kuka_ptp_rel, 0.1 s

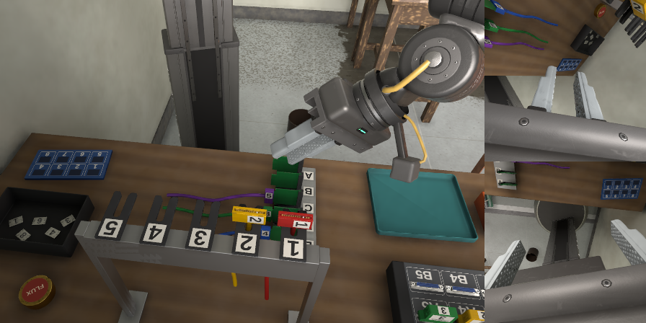R joints 136 21 -78 136 -72 48 -142, 299 -110 506, 0 0 -100, 0 -100 0, 110. L joints 91 26 -97 85 -51 34 -19, 554 46 293, -23 -67 -71, 11 -74 66, 24. Torso joints 842. Camera 882 -88 660, -65 14 -74, 21 98 0

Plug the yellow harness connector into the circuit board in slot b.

R: PTP_REL {A1 0.00, A2 -0.10, A3 0.07, A4 0.08, A5 0.09, A6 -0.03, A7 0.23}
L: PTP_REL {A1 0.02, A2 -2.35, A3 1.11, A4 -5.07, A5 -2.87, A6 1.40, A7 7.38}
